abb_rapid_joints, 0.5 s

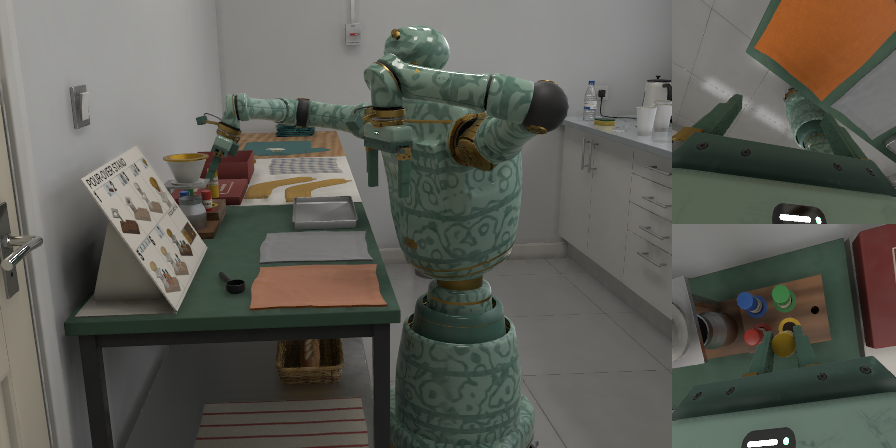R joints 111 72 -88 105 104 -100 87, 571 -425 131, 40 -15 -90, -37 -93 -1, 27. L joints 159 68 -122 118 157 -122 89, 418 332 214, 0 0 -100, 0 -100 0, 110. Torso joints 206. Base. Camera 1085 1500 492, -41 -87 -25, -90 43 -2
T_ROB_R: MoveAbsJ [111.0,71.6,-87.7,105.3,104.3,-99.8,86.6], vmax, fine, tool0;
T_ROB_R: g_MoveTo 26.8;
T_ROB_L: MoveAbsJ [158.6,67.7,-121.8,118.2,157.4,-121.6,88.7], vmax, fine, tool0;
T_ROB_L: g_MoveTo 110.0;
Set_torso [206.2];
Set_base [0.0,0.0,0.0];

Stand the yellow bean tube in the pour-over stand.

T_ROB_R: MoveAbsJ [108.9,71.1,-87.7,103.0,101.6,-96.8,84.2], vmax, fine, tool0;
T_ROB_R: g_MoveTo 14.8;
Set_base [0.0,-0.1,0.0];
